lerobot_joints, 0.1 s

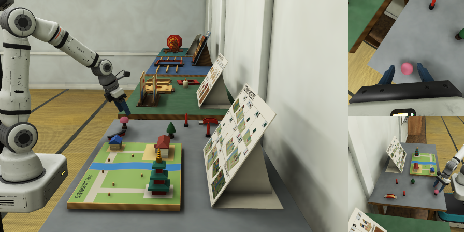R joints -45 1 125 -7 29 14, 399 316 85, 35 25 -90, 59 -81 0, 62. Torso joints 285. Base. Camera 673 -1194 495, -3 96 -28, 100 3 0
{"j1.pos": -44.7, "j2.pos": 1.3, "j3.pos": 124.8, "j4.pos": -7.4, "j5.pos": 29.0, "j6.pos": 14.4, "grip.pos": 56, "t1.pos": 284.5, "forward.pos": 0.0, "left.pos": 0.0, "turn_left.pos": 0.0}

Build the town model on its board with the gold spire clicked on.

{"j1.pos": -44.6, "j2.pos": 3.1, "j3.pos": 126.7, "j4.pos": -8.3, "j5.pos": 25.3, "j6.pos": 15.2, "grip.pos": 56, "t1.pos": 284.5, "forward.pos": 0.0, "left.pos": 0.0, "turn_left.pos": 0.0}
